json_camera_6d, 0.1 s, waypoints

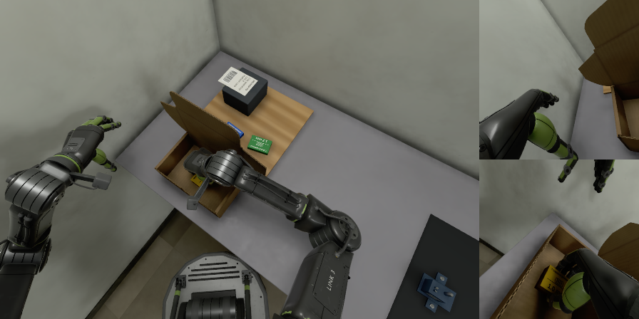R -116 50 714, 5 38 92, -81 -52 26, 43, tips 15 15 124, 21 73 125, 4 73 125, -13 73 122, -28 90 109. L -331 -36 610, 5 6 100, -2 100 -6, 96, tips 15 12 123, 21 -106 124, 4 -106 125, -13 -107 122, -28 -104 102. Base. Camera 710, -5 -38 -92
{"right": {"position": [-0.116, 0.050, 0.714], "rotation": [-0.582, 0.763, -0.279, -0.811, -0.524, 0.259], "gripper": 0.043, "thumb": [0.015, 0.015, 0.124], "index": [0.021, 0.073, 0.125], "middle": [0.004, 0.073, 0.125], "ring": [-0.013, 0.073, 0.122], "little": [-0.028, 0.090, 0.109]}, "left": {"position": [-0.331, -0.036, 0.610], "rotation": [0.999, 0.017, -0.051, -0.020, 0.998, -0.063], "gripper": 0.096, "thumb": [0.015, 0.012, 0.123], "index": [0.021, -0.106, 0.124], "middle": [0.004, -0.106, 0.125], "ring": [-0.013, -0.107, 0.122], "little": [-0.028, -0.104, 0.102]}, "base": [0.000, 0.000, 0.000]}

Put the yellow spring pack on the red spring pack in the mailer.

{"right": {"position": [-0.116, 0.051, 0.716], "rotation": [-0.591, 0.758, -0.276, -0.805, -0.533, 0.259], "gripper": 0.042, "thumb": [0.015, 0.014, 0.124], "index": [0.021, 0.074, 0.125], "middle": [0.004, 0.074, 0.125], "ring": [-0.013, 0.074, 0.122], "little": [-0.028, 0.090, 0.109]}, "left": {"position": [-0.330, -0.035, 0.609], "rotation": [0.999, 0.018, -0.045, -0.021, 0.997, -0.072], "gripper": 0.096, "thumb": [0.015, 0.012, 0.123], "index": [0.021, -0.106, 0.124], "middle": [0.004, -0.106, 0.125], "ring": [-0.013, -0.107, 0.122], "little": [-0.028, -0.104, 0.102]}, "base": [0.000, 0.000, 0.000]}
